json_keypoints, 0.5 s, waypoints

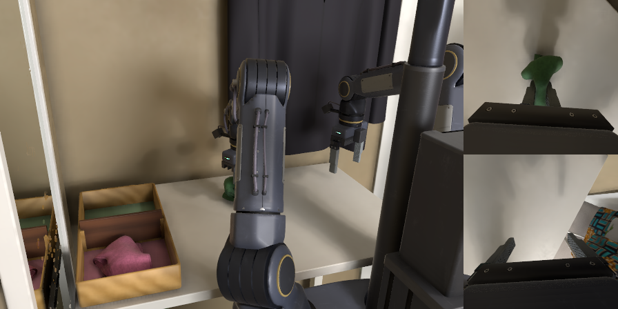R 476 -231 96, 1 0 -100, 42 -91 0, 110. L 497 81 49, 0 0 -100, 47 -88 0, 19. Base. Camera -502 424 580, 88 -28 -38, -30 -95 1
{"right": {"points": [475.1, -231.8, 216.4, 448.2, -172.3, 96.6, 503.3, -290.1, 96.3]}, "left": {"points": [497.7, 80.6, 168.8, 506.5, 63.6, 48.8, 488.2, 97.7, 48.8]}, "base": [0.0, 0.0, 0.000]}

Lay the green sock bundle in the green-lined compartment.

{"right": {"points": [474.8, -231.5, 216.9, 448.0, -172.1, 97.0, 503.1, -289.8, 96.8]}, "left": {"points": [492.2, 169.0, 231.3, 497.8, 155.1, 111.3, 487.0, 182.7, 111.3]}, "base": [-0.2, -0.2, 0.000]}
